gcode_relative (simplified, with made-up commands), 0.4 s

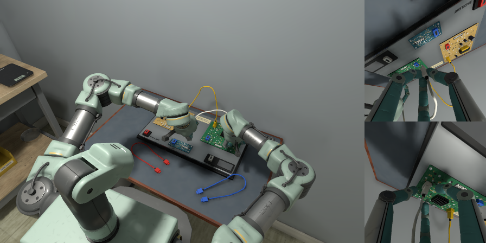R 660 -172 923, 47 -7 -88, 12 99 -2, 42, tips 0 -26 146, 29 15 146, -24 14 147. L 552 15 1008, 52 1 -85, 4 100 4, 6, tips 0 11 148, 7 -9 146, -6 -9 145. Base. Camera -90 -226 1744, 65 28 -71, 40 -92 1

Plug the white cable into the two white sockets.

T1 G91 G1 X-37.9 Y4.0 Z26.0 A2.6 B15.2 C0.3 S36.2
T1 M100 (index) -1.2 -0.4 -0.1
T2 G91 G1 X0.0 Y0.0 Z0.0 A0.0 B0.0 C0.0 S29.4
